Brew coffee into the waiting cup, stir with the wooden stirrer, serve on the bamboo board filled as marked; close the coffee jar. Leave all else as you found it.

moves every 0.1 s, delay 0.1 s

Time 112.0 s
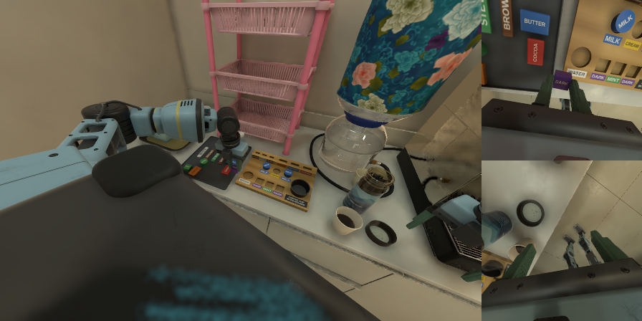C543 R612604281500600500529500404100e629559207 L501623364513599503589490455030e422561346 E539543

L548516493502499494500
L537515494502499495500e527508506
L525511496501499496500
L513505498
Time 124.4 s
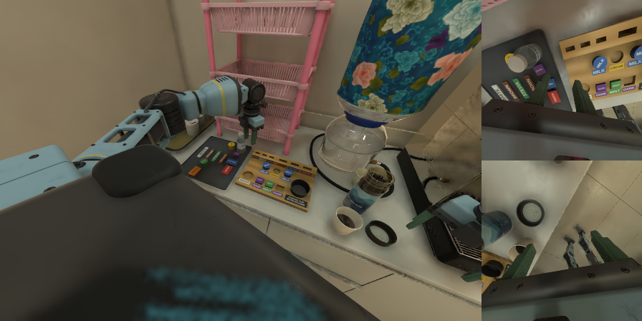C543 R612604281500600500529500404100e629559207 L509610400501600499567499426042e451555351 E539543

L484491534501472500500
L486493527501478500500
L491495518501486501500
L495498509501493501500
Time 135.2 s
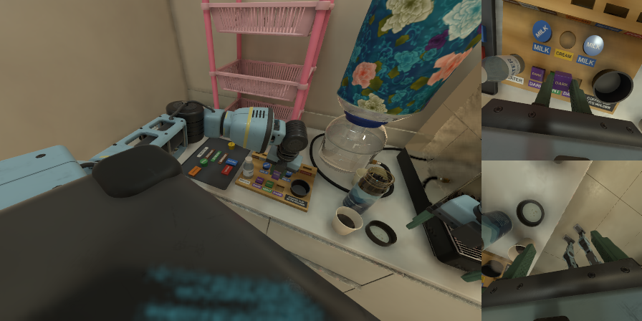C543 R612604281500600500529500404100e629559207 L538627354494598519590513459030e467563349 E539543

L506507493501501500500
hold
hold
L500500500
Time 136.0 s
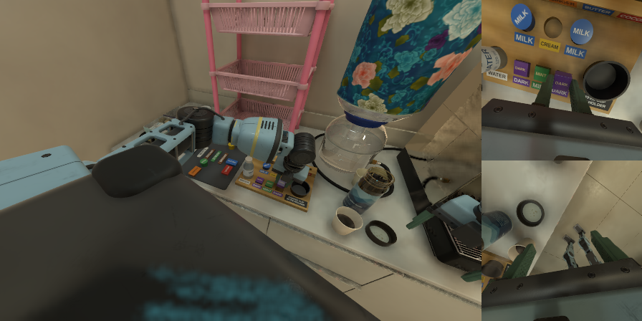C543 R612604281500600500529500404100e629559207 L541630351494598520589514458030e469564348 E539543

L499509500
L500509500
L501506499
L501504497
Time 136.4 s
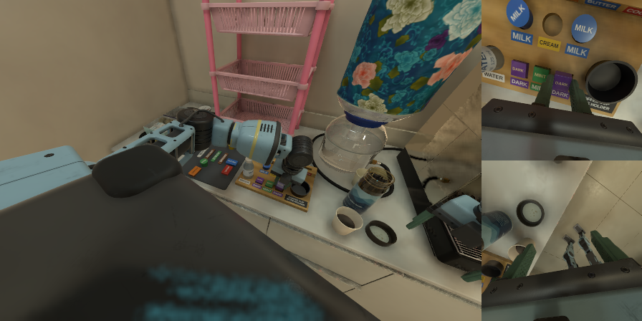C543 R612604281500600500529500404100e629559207 L541634351494598519589514457030e469566348 E539543

L502502495
L501501496
L500501499
L500503500495500499500
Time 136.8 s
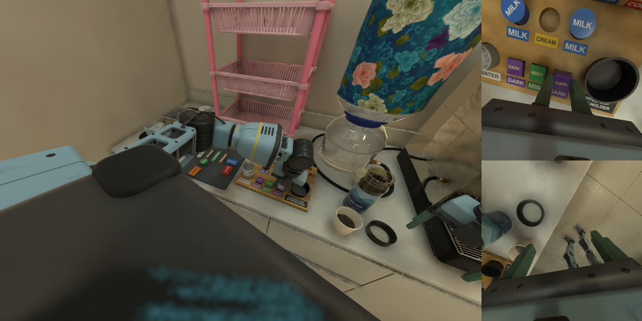C543 R612604281500600500529500404100e629559207 L541634350494598519589514457030e469567347 E539543

L500505502490500497500
L500506502487500495500
L499504501487500495500
L499502501491500497500
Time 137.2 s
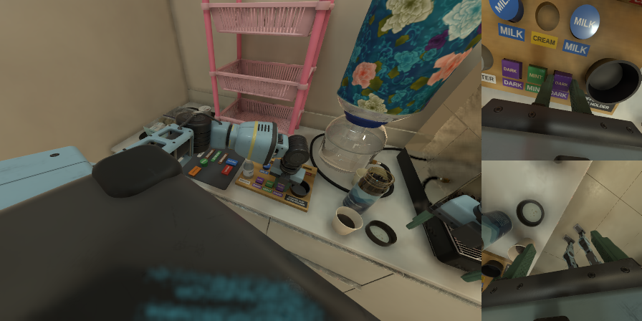C543 R612604281500600500529500404100e629559207 L541636350499600504590502456030e465569348 E539543

hold
hold
L500500500501500500507
hold
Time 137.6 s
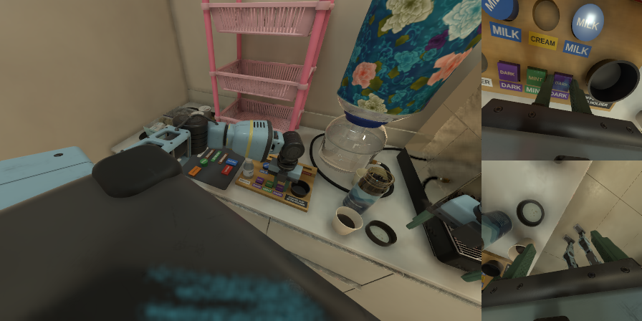C543 R612604281500600500529500404100e629559207 L541636351501600499590499456030e464570348 E539543

hold
hold
L500499500
L500492500
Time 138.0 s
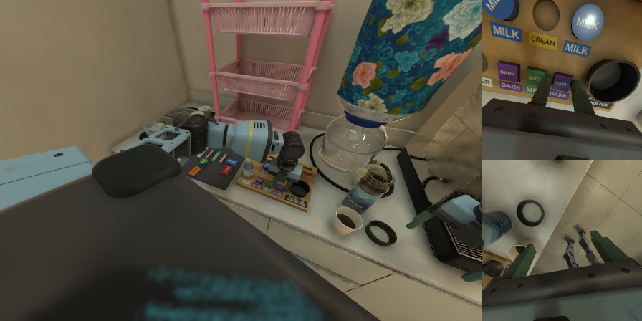C543 R612604281500600500529500404100e629559207 L541636351501600499590499455037e464570348 E539543

L500483501e500488502
L494478509
L486478519501500500500
L476485531503499499500
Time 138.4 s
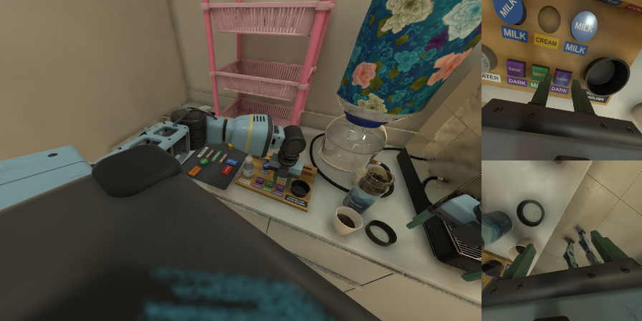C543 R612604282500600500529500404100e629559208 L539629354501600500590499455037e461565350 E539543

L470491541504499498500
L467495545505499498500
L467496546505500498500
L467497545504500498500e473494500
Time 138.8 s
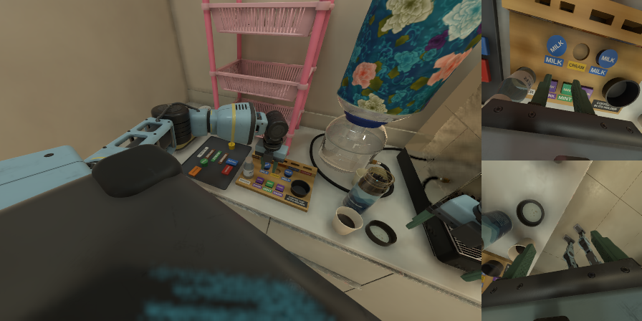C543 R612604281500600500529500404100e629559207 L526625371504600507590499457037e448563350 E539543

L466499545504499498512e476494500
L466500545505499498500e478497499
L466500546506499498500e481499498
L467500546506499498500e485499497
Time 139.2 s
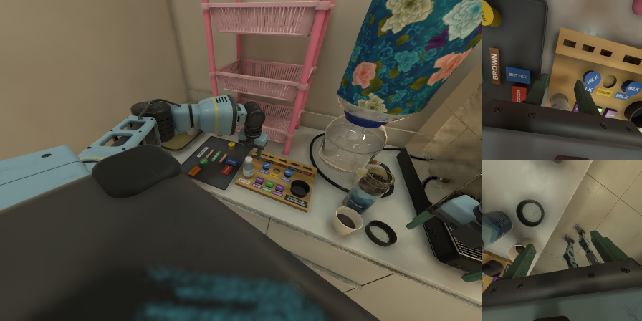C543 R612604281500600500529500404100e629559207 L509624394508599515591499458049e438561350 E539543

L467501545505499498500e488500498
L467503544505500498500e491501498
L468504543505500498500
L475500535504499498500
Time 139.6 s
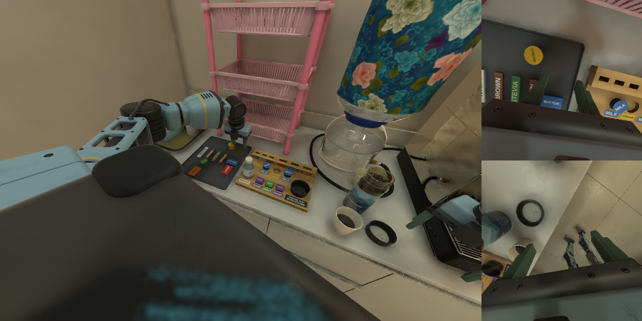C543 R612604281500600500529500404100e629559207 L496625412510597521591500458049e434561349 E538543

L482502524503499499500
L491501513
L497500505
hold
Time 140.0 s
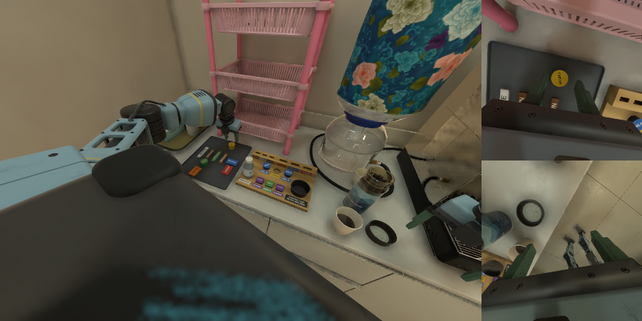C543 R612604281500600500529500404100e629559208 L489625421512596525591499459049e434562349 E539543

hold
hold
hold
L501511499
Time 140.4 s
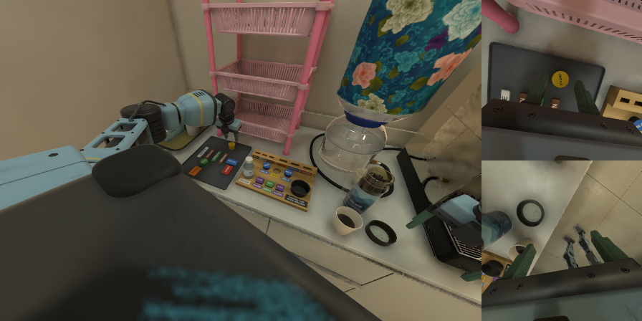C543 R612604281500600500529500404100e629559208 L489625421512596525591500459049e434562349 E539543

L501521499
L500523500
L499519500
L500511500
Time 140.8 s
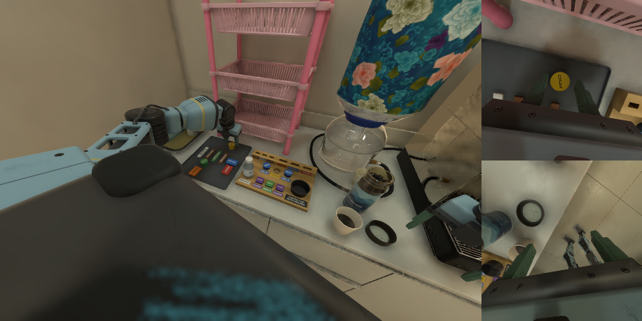C543 R612604281500600500529500404100e629559207 L489634421512596525591500459049e436566349 E539543

L500504500500500501497
hold
hold
L500499500500500500497
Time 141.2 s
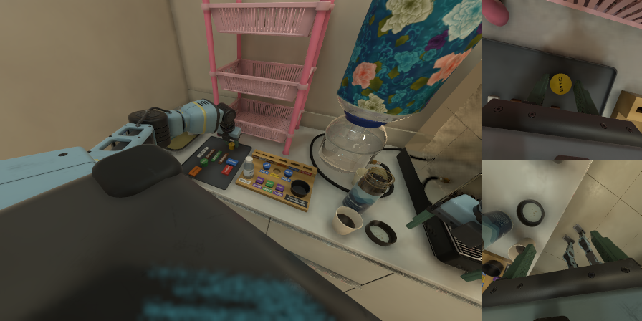C543 R612604282500600500529500404100e629559208 L489636421511596525591500459046e437567349 E539543

hold
L500500500500500500497
hold
L500500500500500500497
